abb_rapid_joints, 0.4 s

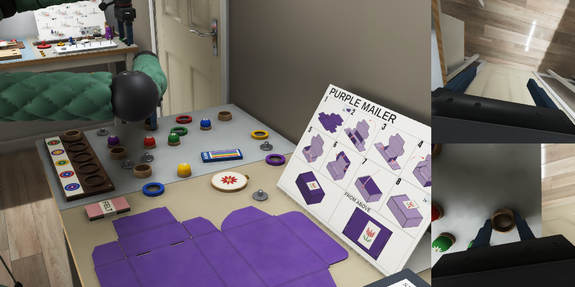R joints 88 25 -96 98 -93 83 -107, 763 25 22, 0 0 -100, 0 100 0, 48. L joints 99 58 -89 95 95 -98 37, 810 416 232, 0 0 -100, 0 100 0, 110. Torso joints 549. Base. Camera 321 -1417 647, 39 81 -43, 90 -44 -1
T_ROB_R: MoveAbsJ [88.3,25.4,-96.4,98.4,-93.1,82.9,-106.8], vmax, fine, tool0;
T_ROB_R: g_MoveTo 48.1;
T_ROB_L: MoveAbsJ [99.5,58.1,-88.9,94.8,95.4,-98.3,37.2], vmax, fine, tool0;
T_ROB_L: g_MoveTo 110.0;
Set_torso [548.8];
Set_base [0.0,0.0,0.0];

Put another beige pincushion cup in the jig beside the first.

T_ROB_R: MoveAbsJ [90.3,26.5,-95.2,101.1,-91.2,84.8,-105.4], vmax, fine, tool0;
T_ROB_R: g_MoveTo 38.2;
T_ROB_L: MoveAbsJ [99.5,58.1,-88.9,94.9,95.4,-98.3,37.2], vmax, fine, tool0;
